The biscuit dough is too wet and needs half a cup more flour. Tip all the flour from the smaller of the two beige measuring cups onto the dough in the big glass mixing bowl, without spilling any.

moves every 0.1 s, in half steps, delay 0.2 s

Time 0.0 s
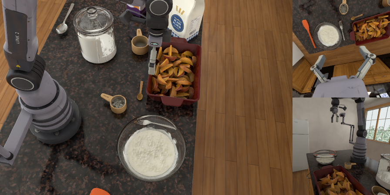C557 R510637370501600500516499599092

hold
R498504502500500502500
R494510505500500504500
R487528509503498510500
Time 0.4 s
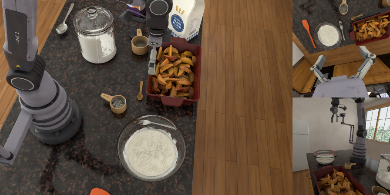C557 R510637370500600500516500599092

R476550516506498520500
R468572525507496527500
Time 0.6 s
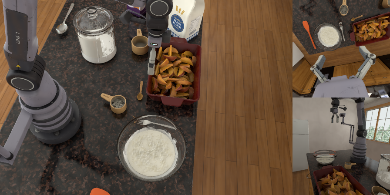C557 R509638371499600501516500599092

R463588530507496533500
R461596530506498538500
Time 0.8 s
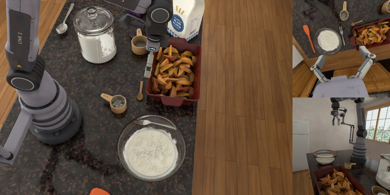C557 R506645373490599503515498599092

R461598528506498538500
R462598526506498540500
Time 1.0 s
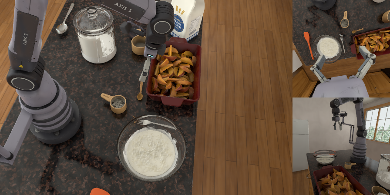C557 R501657377474596505514498599092

R466598525506500540500
R470600523506500538500
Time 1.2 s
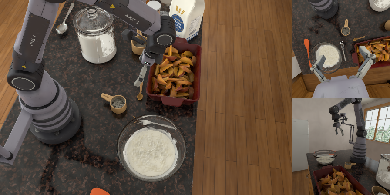C557 R498665379464593507514498599092

R470604523506500538500
R470606521506502536500
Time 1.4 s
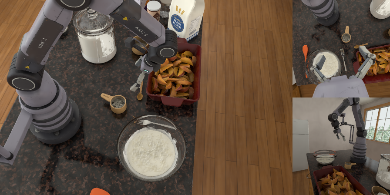C557 R493678382448585509514498599092

R472606521503502534500
R476604518503502530500
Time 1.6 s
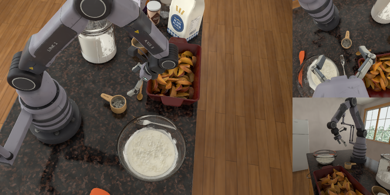C557 R491687384439579510514498599092

R478604518503504528500
R481594514502504524500
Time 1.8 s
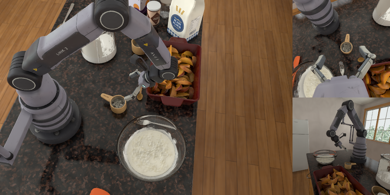C557 R488698386430571511515499599092

R485576512502504518500
R491550507501502510500
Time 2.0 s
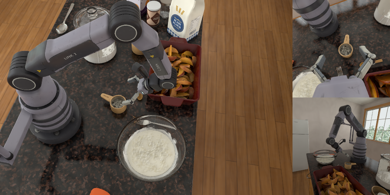C557 R485711388422561513517500599092

R496526504500502504500
R498510502
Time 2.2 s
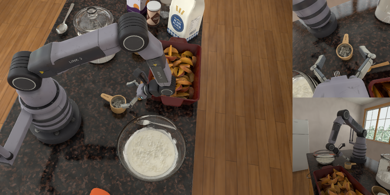C557 R484717389420558514518500598092

hold
hold
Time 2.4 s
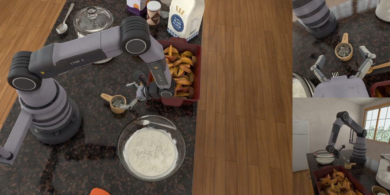C557 R484718389419557515518500598092

R500500500
R498506500
R492514503
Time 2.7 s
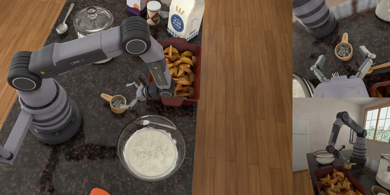C557 R484719389420557515518500598092

R484532506
R477546508
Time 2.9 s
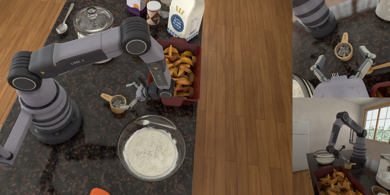C557 R483720389420557515518500598092

R475554507502498500500
R476550504
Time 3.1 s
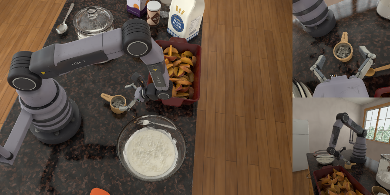C557 R481724390420557515519500598092

R482542504500500500500
R488530503
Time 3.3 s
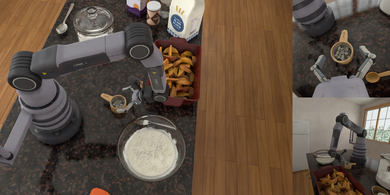C557 R478730391419557515518499598092

R492518503
R496508500
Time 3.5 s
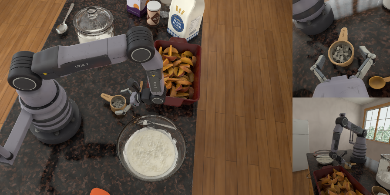C557 R477733391419557515518500598092

hold
hold
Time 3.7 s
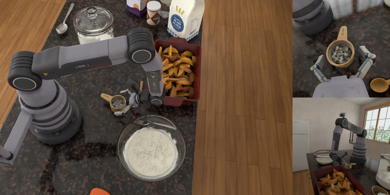C557 R476735391419557515518500598092

R500500500500500500468
hold
hold
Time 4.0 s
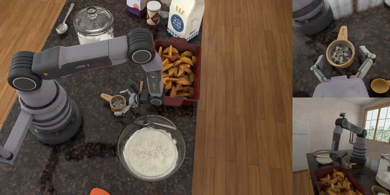C557 R476735391419557515518500598092

hold
hold
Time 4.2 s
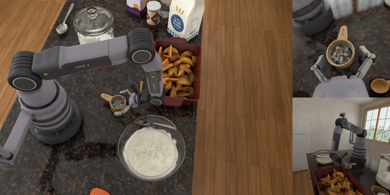C557 R476735391419557515518500598086

hold
hold
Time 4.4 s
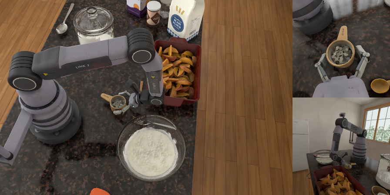C557 R476735391419557515518500598070

hold
hold
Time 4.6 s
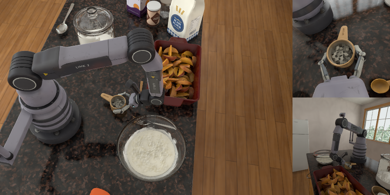C557 R476735391419557515518500598068

R500500500500500500490
hold
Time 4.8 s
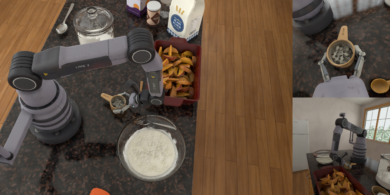C557 R476735391419557515518500598067

hold
hold
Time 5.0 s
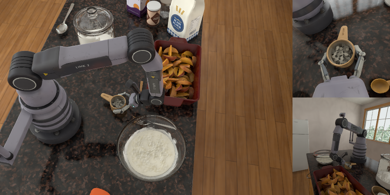C557 R476735391419557515518500598067

hold
R500496500
R500490500
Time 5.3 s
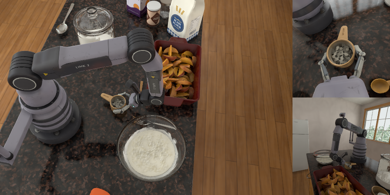C557 R476735391419557515518500598067

R500472500
R502452500
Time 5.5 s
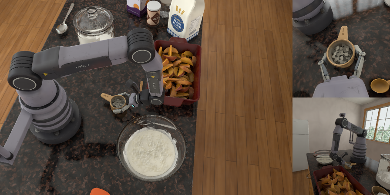C557 R476734391419557515518500598067

R504432496500506500500
R507418491500512500500
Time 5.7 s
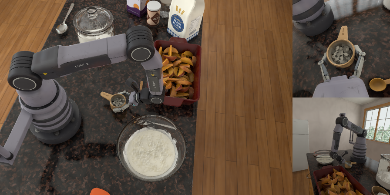C557 R476731391420557515518500598067

R512412483500522500500
R518414474500530502500
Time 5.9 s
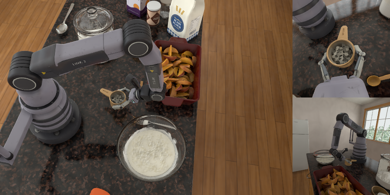C557 R477723390420558517521500598067

R528426461500536502500
R537438448500538500500
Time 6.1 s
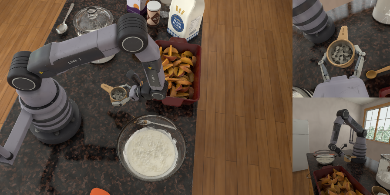C557 R478714388422558524529500596067

R544454437500540500500
R549468429500540500500
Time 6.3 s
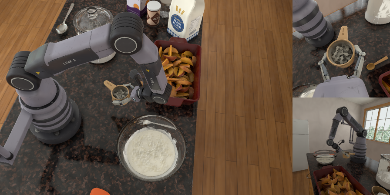C557 R481706384426557535542500591067

R553480424500538500500
R553488424500538500500
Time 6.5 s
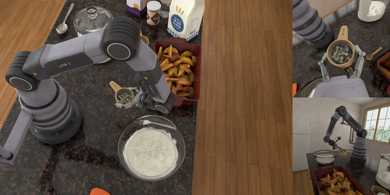C557 R486702377432557545555500583067

R553494424500538500500
R553500424498538500500
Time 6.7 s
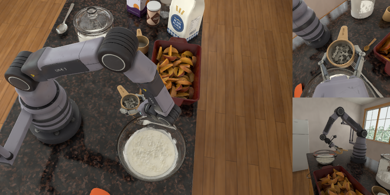C557 R492700369439557554566500575067

R555504424492534497500
R555506424485526493500
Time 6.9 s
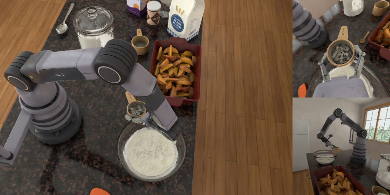C557 R498699360447557563576500565067

R553508422477514490500
R551510423469506489500
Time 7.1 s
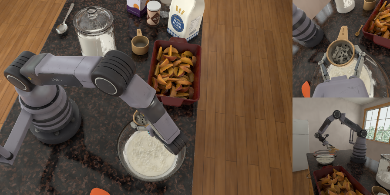C557 R504700352456561566584501555067

R549510427463502488500
R546510435463500488500
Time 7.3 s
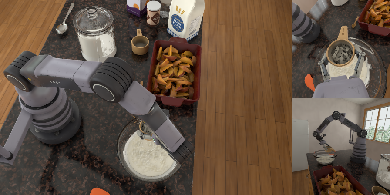C557 R509701344461568562586503551067

R537510448465498487500
R528508461467498489500
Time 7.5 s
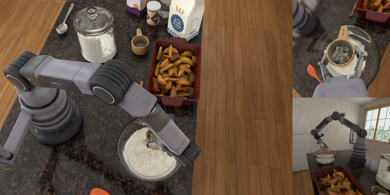C557 R515702336465578552586506550067

R518504476475498492500
R509500489485498495500
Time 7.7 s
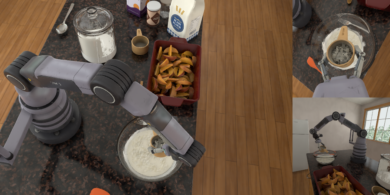C557 R518703331468585542586508550067

R502500496
hold
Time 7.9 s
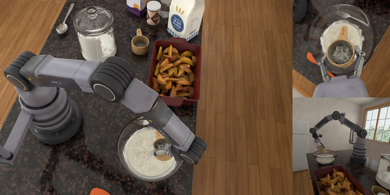C557 R520703329470589534586510549067

hold
hold
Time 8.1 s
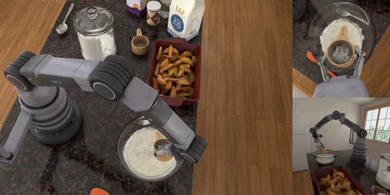C557 R520703329470589533586511550067

hold
hold
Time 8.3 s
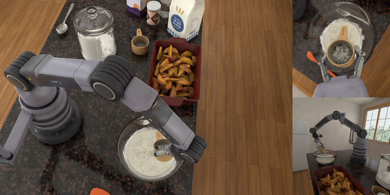C557 R520704329470589533586511550067

R500500500496500498500
R500500500491498495500
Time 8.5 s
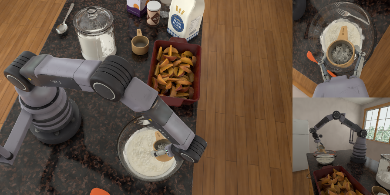C557 R520704329470589533586511550067

R500500500481494486500
R502500500470490477500
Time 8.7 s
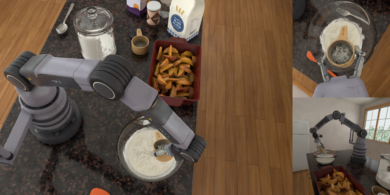C557 R520704329471590532586511549067

R502502500463486470500
R502504498462482462500
